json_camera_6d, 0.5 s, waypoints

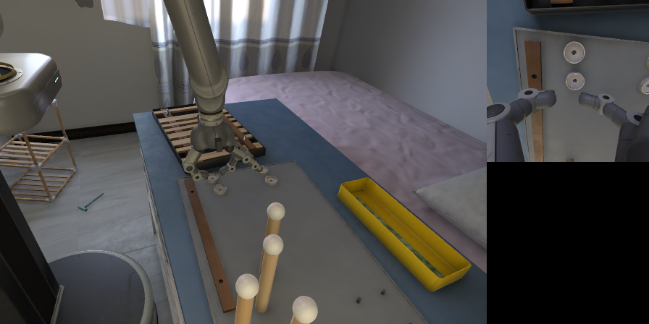R -83 37 839, -2 81 59, 93 -21 31, 31, tips 0 -29 158, 30 124 157, 0 26 160, -30 125 156. Base. Camera 1366, 7 -82 -57
{"arm": {"position": [-0.083, 0.037, 0.839], "rotation": [-0.370, -0.553, 0.747, 0.929, -0.207, 0.307], "gripper": 0.031, "thumb": [0.000, -0.029, 0.158], "index": [0.030, 0.124, 0.157], "middle": [0.000, 0.026, 0.160], "ring": [-0.030, 0.125, 0.156]}, "base": [0.000, 0.000, 0.000]}

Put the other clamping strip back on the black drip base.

{"arm": {"position": [-0.091, 0.125, 0.733], "rotation": [-0.329, -0.559, 0.762, 0.944, -0.176, 0.278], "gripper": 0.031, "thumb": [0.000, -0.028, 0.158], "index": [0.030, 0.125, 0.157], "middle": [0.000, 0.026, 0.160], "ring": [-0.030, 0.126, 0.156]}, "base": [0.000, 0.000, 0.000]}
